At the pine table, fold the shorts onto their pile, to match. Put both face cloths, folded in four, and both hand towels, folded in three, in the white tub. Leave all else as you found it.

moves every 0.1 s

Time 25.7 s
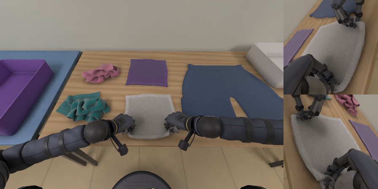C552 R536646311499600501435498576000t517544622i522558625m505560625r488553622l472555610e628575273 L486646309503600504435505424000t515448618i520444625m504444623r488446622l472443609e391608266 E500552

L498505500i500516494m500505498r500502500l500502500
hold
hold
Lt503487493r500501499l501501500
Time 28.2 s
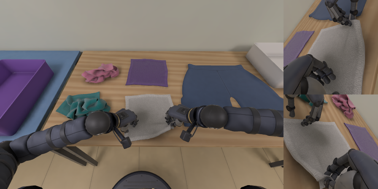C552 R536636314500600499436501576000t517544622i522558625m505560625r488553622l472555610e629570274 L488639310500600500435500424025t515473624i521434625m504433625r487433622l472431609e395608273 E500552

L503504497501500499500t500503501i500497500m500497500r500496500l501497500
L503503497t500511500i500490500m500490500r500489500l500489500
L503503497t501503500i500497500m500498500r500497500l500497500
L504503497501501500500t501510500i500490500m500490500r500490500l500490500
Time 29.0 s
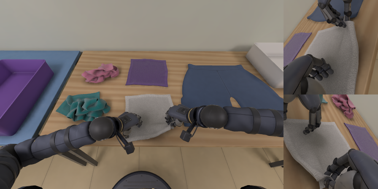C552 R536636314500600499435500576000t517544622i522558625m505560625r488553622l472555610e629570274 L491642308502600502434503425057t515489625i521417626m504417625r487417622l472415609e397610271 E500552

L502502499t500508500i500493500
L501501499
Ll501498499
hold
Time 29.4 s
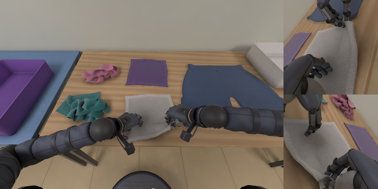C552 R536636314500600499435500576000t517544622i522558625m505560625r488553622l472555610e629570274 L491643308502600502434503425072t515496625i521410626m504410625r487410622l472409608e397611271 E500552

L500500500
hold
L500502500
L500503500
L500504500
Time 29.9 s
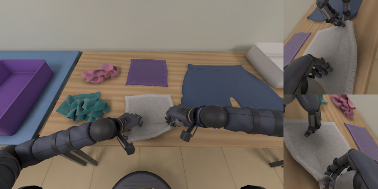C552 R536636314500600499436500576000t517544622i522558625m505560625r488553622l472555610e629570274 L491643308502600502434503425072t515497625i521410626m504410625r487410622l474410609e397611270 E500552

L500505500501500500500
L500505500
L499503501
hold
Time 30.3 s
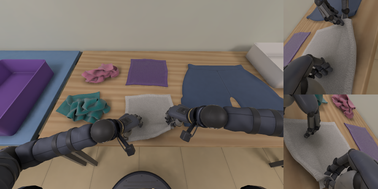C552 R536636314500600499436500576000t517544622i522558625m505560625r488553622l472555610e629570275 L491645308502600503434503425072t515497625i521410626m504410625r487410622l474410609e397611269 E500552

L500501500
hold
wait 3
L500501500
L500502500
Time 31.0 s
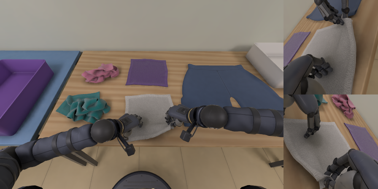C552 R536636314500600499436500576000t517544622i522558625m505560625r488553622l472555610e629570275 L491646308502600503434503425073t515497625i521410626m504410625r487410622l474410609e397611269 E500552

hold
L500502500
Lt501499500
L500502500t501499499
L500503500i500499500m500501500l499499500
Lt501496500i500501500r500506500l499503500
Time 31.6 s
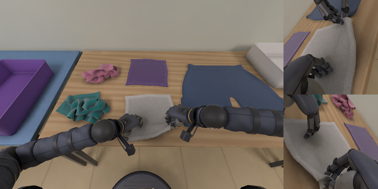C552 R536636314500600500436500576000t517544622i522558625m505560625r488553622l472555610e629570275 L491646308502600503434503425073t515498624i521410626m504410625r487410622l473410609e397611270 E500552

Lt501488501i500505500m500504500l499504500
Lt501480500i499510500m500506499r500505500
Lt501477499i499511500m500507499r500503500l500501500
L500502500t502477497i500512499m500509499r500505500l500504500
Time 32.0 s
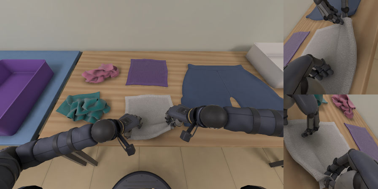C552 R536636314500600500436500576000t517544622i522558625m505560625r488553622l472555610e629570275 L491646308502600503434503425046t515479624i521420626m504417625r487416622l473414609e397611270 E500552

Rt502523488 Lt501487498i500509499m500509500r500508500l500506500
Lt500496499i500505499m500505500r500506500
Lt499508502i500498500m500499501r500501500l500501500
Lt499516502i500494500m500495500r500495500l500496500
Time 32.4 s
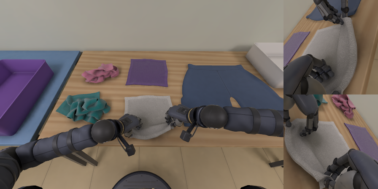C552 R536636314500600499435500576000t517544622i522558625m505560625r488553622l472555610e629570275 L491646308502600503434503425036t515474623i521424625m504422625r487422622l472419609e397612269 E500552

Lt499517502i500493501m500495501
L499502500t500516501i500494500m500496500l500497500
Lt500513500i500497500
Lt500511500i500499500l500499500
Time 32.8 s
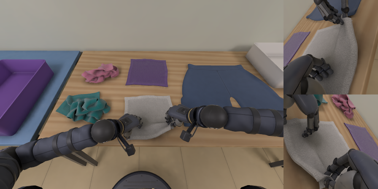C552 R536636314500600500435500576000t517544622i522558625m505560625r488553622l472555610e628570275 L491646308502600503434503425056t515488624i521417625m504417625r487418622l472416609e397611269 E500552

Lt500506500i500501500m500501500r500501500l500501500
Lt501496500i500502500m500501500r500505500l500505500
Lt501489500i500504500m500502500
Lt501484499i500506500m500503500
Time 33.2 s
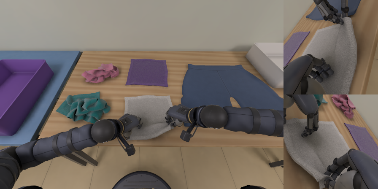C552 R536636314500600500436500576000t517544622i522558625m505560625r488553622l472555610e629570275 L491646308502600503434503425055t515488624i521419625m504418625r487422622l472420609e397611269 E500552

Lt501484499i500506500
Lt501484498i500508499m500505500r500503500l500503500
Lt501492499m500505500r500504500l500505500
Lt500497500m500505500r500505500l500506500
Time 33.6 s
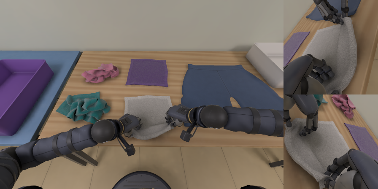C552 R536636314500600499435500576000t517544622i522558625m505560625r488553622l472555610e629570275 L491646308502600503434503425031t516470622i521426625m504423625r487425622l472423609e397611269 E500552

L499503500t500502501r500505500l500505500
Lt500503501i500502500m500502500r500504500l500504500
Lt500504501m500502500r500503500
Li500501500
Lt500506501r500499500l500499500
L499503499t499507501r500497500l500497500
Lt499508501r500497500
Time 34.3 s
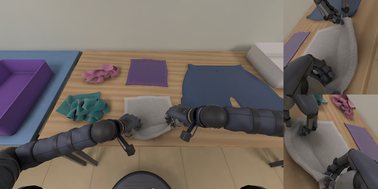C552 R536636314500600499435500576000t517544622i522558625m505560625r488553622l472555610e629570275 L491646308502600503434504425032t515473623i521427625m504426625r487429622l472427609e397612269 E500552

Lt500508502i500501501m500502501l500498500
Lt500508502
L499503499t500508501m500502500
L499503499t500508501
Lt500508501
hold
Lt500503501i500503500r500503500l500503500
Lt501496500i500505499m500502500r500507500l500506500
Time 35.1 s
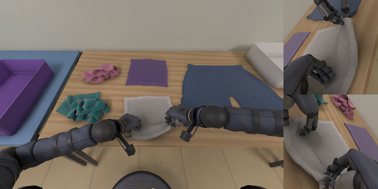C552 R536636314500600499435500576000t517544622i522558625m505560625r488553622l472555610e628570275 L491646308502600503434504425036t515479624i521428626m504428625r487428622l472426609e397612269 E500552

Lt501491498i500507498m500503499l500506500
L499503500t501490498i499507498m500504499l500504500
L499502500t501490498i499505499r500502500
Lt501490498i500505499m500504499l501502500
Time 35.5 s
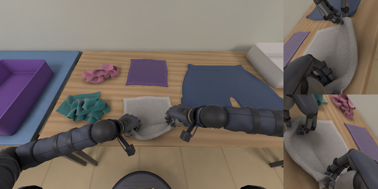C552 R536636314500600499435500576000t517544622i522558625m505560625r488553622l472555610e629570275 L491646308502600503434503425022t515469623i521435624m504431625r487435622l472432609e397611269 E500552

L500502500t501489497i500507499m500505499r500502500
Lt501489497i500507499m500505499r500502500l500503500
Lt501494498m500504499r500503500l500503500
L499502500t500499500m500503500r500503500l500503500
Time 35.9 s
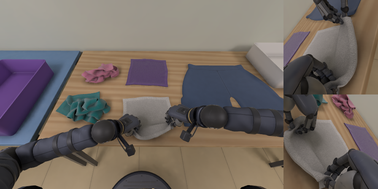C552 R536636314500600499435500576000t517544622i522558625m505559625r488553622l472555610e629570275 L491646308502600503434504425007t516459620i521440624m504435624r487438622l472436609e397612269 E500552

Lt500503502i500501500r500503500l500503500
Lt499505502m500501501
L499503499i500500501r500502500l500502500
Lt500504502
Lt500502501i500501500m500502500
L499502500t501496499i500504499m500503500r500501500l500501500
Lt501492497i500506498m500505499r500502500l500502500
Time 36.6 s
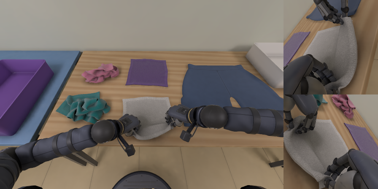C552 R536636314500600499435500576000t517544622i522558625m505559625r488553622l472555610e629570275 L491646308502600503434504425009t516463622i521441624m504437625r487441622l472439609e397612269 E500552

Lt501488496i500508498m500505499
Rl500499500 Lt501486494i500509497m500506498
L499503499t502483493i499511496m500506498r500501500l500501500
Lt502481492i499513495m500506498r500501500
Lt502480491m500505498r500501500l500501500
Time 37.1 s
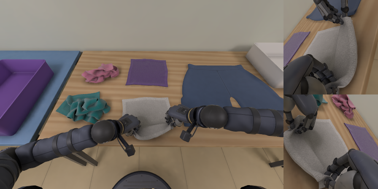C552 R536636314500600499435500576000t517544622i522558625m505559625r488553622l472555610e629570275 L491646308502600503434504425002t516458621i521442624m504442624r487444622l472442609e397612269 E500552

Li499515495m500506499r500502500l500502500
Lt503480490m500506498
Lt503479490i499516494m500506498r500502500l500502500
L499503500t503478490i500516494m501507498r500502500l500502500
hold
Li500517494
Lt503477489m500507497r500501500l500501500
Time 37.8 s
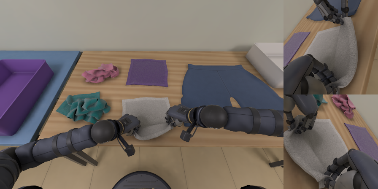C552 R536636314500600500435500576000t517544622i522558625m505559625r488553622l472555610e629570275 L491646308502600503434504425001t516458622i521442625m505443624r487447622l472445609e397612269 E500552

Li499517493r500501500
Li498518493m500508497r500502500l500501500
L500502500
R499498500499500500500 L499497501498500501500
R499497501 L498492502497499501500t503476489l500501500
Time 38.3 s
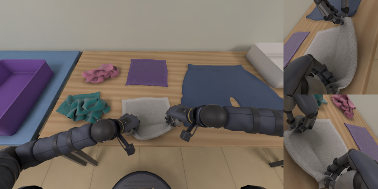C552 R536635314500600499435501576000t517544622i522558625m505559625r488553622l472555610e628570275 L491645308502600501434502425000t515458622i519442625m504444625r487449622l472446609e397611270 E500552

R499496503498501500500 L498485505497499501500
R498496504 L499481507497498501500t504475488i501519493
R498495505498501500500 L499481508496498501500m500508497r500501500
R498494506497501500500 L499483509495498501500i500519492l501501500
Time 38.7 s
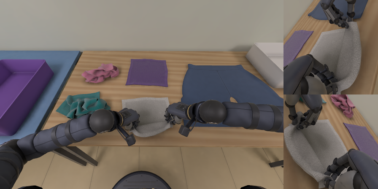C552 R535633315500600496437503577000t517544622i522558625m505559625r488553622l472555610e628569277 L491638311501600496436497423000t516459623i522443626m504444625r487449622l472447609e398610275 E500552

R498494508495502500500 L499486511494498501500
R497495510494503499500 L499488512493497501500t502474487m501508496r500501500l500501500
R497494513493504499500i498483493 L499489514493496501500i498519492
R498493514493504499500 L499490517493496501500
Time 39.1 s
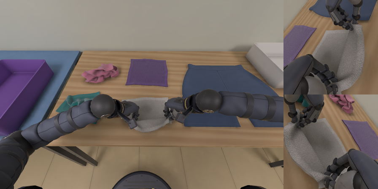C552 R534631320500599486441511580000t517544622i523558625m505559625r488553622l472555610e625568281 L490633316500599486440488421000t517459623i524444626m505445625r487450622l472448609e401607281 E500552

R498493517493504499500 L499492519492496501500
R498493519492504499500 L499492520492496501500
R498493522492504500500 L499493522493496501500
R498493522493504500500 L499495522493496501500
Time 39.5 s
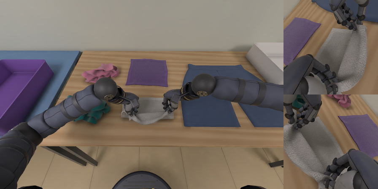C552 R534628327500597476445520581000t517543622i523558625m505559625r488553622l472555610e621566287 L490630324499597476445480419000t517459623i525445626m505445625r487450622l472448609e406604288 E500552

R498494518495503499500 L499498518494497500500
R499496512496502499500 L500498512497498500500
R500498506 L499499506499499500500
hold
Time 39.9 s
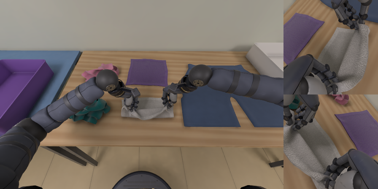C552 R533626332500595470448526581000t517543622i523558625m505559625r488553622l472555610e618565291 L489629329500595470448474419000t517459623i525445626m505445625r487450622l472448609e408603291 E500552

hold
hold
hold
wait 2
R499501504497501500500 L500501503497500501500
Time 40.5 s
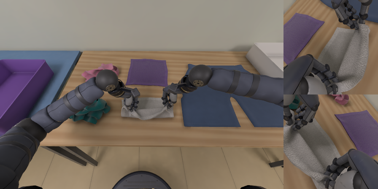C552 R533626332500596470448525581000t517543622i523558625m505559625r488553622l472555610e618565291 L489629329500595470448475419000t517459623i525445626m505445625r487450622l472448609e408603291 E500552

R498503509494501500500e492498509 L499502507494499501500
R497505514492501499500e488498513 L499504512492498501500
R497507517490502499500 L498506514490498501500
R496508518489502499500 L497507515489498501500
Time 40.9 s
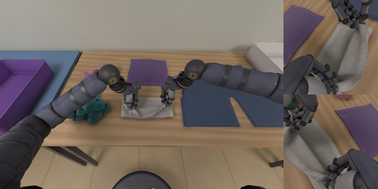C552 R532628336500592461449533579000t517543622i523557625m505559625r488553622l472555610e613565296 L489630332499592461450466421000t517459623i525445626m505445625r487450622l472448609e411602294 E500552

R496508517489502499500 L498507514489497501500
R497509516489503499500 L498508513489497501500
R497511516490503498500 L498509512489498501500
R497513515490502498500 L498511512490498502500i495516493
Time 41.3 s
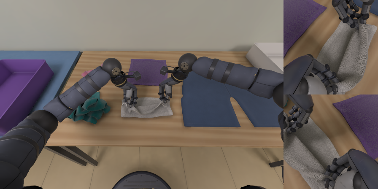C552 R531632344500583445454549574000t517543622i523557625m505559625r488553622l472555610e604568303 L488634338500583444453450427000t517459623i525445626m505445625r487450622l472448609e416601298 E500552

R497514514489502498500 L498512512490497502500
R498516513489503498500t502524488 L498513511490497502500
R497517512490503498500 L498514510490498502500
R498514509493502498500 L499511508492499502500
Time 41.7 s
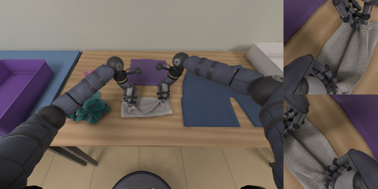C552 R529638349500573432458562566000t517543622i523557625m505558625r488553622l472555610e593572308 L487639343500573432458438434000t516459623i524445626m505445624r487450622l472448609e423599301 E500552

R499509506495501499500 L499508505495499502500
R499505503r500499500 L499504502498499501500
hold
hold
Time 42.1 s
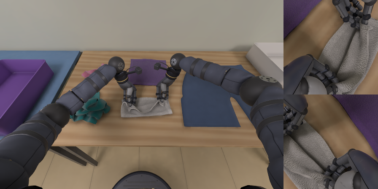C552 R529641351500570428459565564000t517543622i523557625m505558625r488552622l472555610e589574310 L487641344500570428459434436000t516459623i524445626m505445624r487450622l472448609e426599302 E500552

L500500500500500500500
hold
hold
R500499497 L500500498
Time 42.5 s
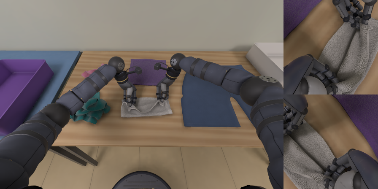C552 R529641351500570429459565564000t517543622i523557625m505558625r488552622l472555610e589574310 L487641344500570428459434436000t516459623i524445626m505445624r487450622l472448609e426599302 E500552

R500499493 L500499495
R501500490499500499500 L500499492
R501500487e507497498 L500500491
R500500486e509496497 L499500491499500500500
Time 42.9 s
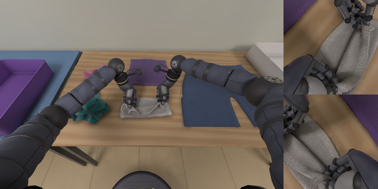C552 R529641346500569428459566563000t517543622i523557625m505558625r488552622l472555610e592573309 L487641341500570428459434436000t516459623i524445626m505445624r487450622l472448609e424600301 E500552

R500499488 L499500491
R500500490 L500499493
R500500493 L500500495
hold
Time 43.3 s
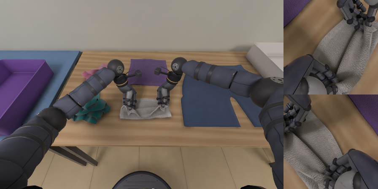C552 R529641342500570428459566563000t517543622i523557625m505558625r488552622l472555610e595572307 L487641338500569428459434437000t516459623i524445626m505445624r487450622l472448609e422601300 E500552

L500500499
R500500500
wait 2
R500499500t501517493i497488496m500493498r500502500l500501500 Lt502481492i496512495m500505498r500498500l500498500
Rt499502499i497497499m499499500r499506500l500506500 L500499500t500495498i497503498m499499500r500493500l500494500
R500498501t498491501i498503500m499502500r500508500l500508500 L500498501t499507501i498495500m499494501l500491500
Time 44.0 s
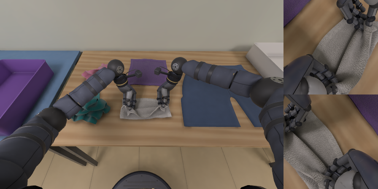C552 R529641342500569428459566563002t516542623i521558626m504558625r487556621l472558610e595572307 L487641338500569428459434437001t515459623i522444626m504443625r487446622l472444609e422601300 E500552

R500498500t499490502i499503500r500507500l500506500 L500498501t500508502i498496500m500496501r500493499l500492500
R499498500t499486502i500507500m500507500r500507500l500507500 L500498500t500513502i498491500m500492500r500490500l501492500
Rt500492501m500505501r500505500 L500498500t500508501i499493500m500494500r500492500l500493500
R500499501t500497500i500503500 Lt500504500i500496500m500496500
